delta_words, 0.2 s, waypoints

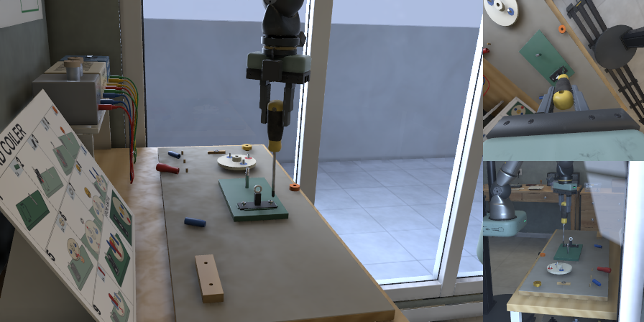R 73 214 882, 0 100 0, 91 0 -40, 32. Base. Camera 429, 1 32 95, 100 -3 0

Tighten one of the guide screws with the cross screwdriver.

R left 1 near 1 ccw 27 close 9
